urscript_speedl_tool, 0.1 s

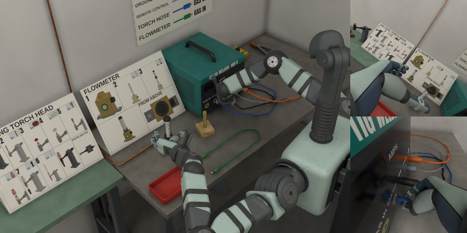R 129 1255 1573, -52 72 46, 83 30 48, 1, tips 10 30 103, 13 50 105, 6 38 53, -9 37 46. L -75 1026 1126, 15 23 96, 98 -12 -13, 81, tips 13 10 103, 18 -89 104, 3 -89 105, -11 -90 102. Base. Camera 1322, -4 65 76, 100 6 0

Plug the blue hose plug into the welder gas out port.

speedl(in_tool([-0.004, -0.002, 0.011, 0.03, 0.09, -0.01]), a=5) # right
rq_move(255) # right
set_thumb([0.010, 0.030, -0.030]) # right
set_index([0.010, -0.030, -0.030]) # right
set_middle([0.000, 0.000, 0.000]) # right
set_ring([0.000, 0.000, 0.000]) # right
speedl(in_tool([0.000, 0.000, 0.000, 0.00, 0.00, 0.00]), a=5) # left
rq_move(0) # left
set_thumb([0.000, 0.000, 0.000]) # left
set_index([0.000, 0.000, 0.000]) # left
set_middle([0.000, 0.000, 0.000]) # left
set_ring([0.000, 0.000, 0.000]) # left
set_base([0.000, 0.000, 0.00])
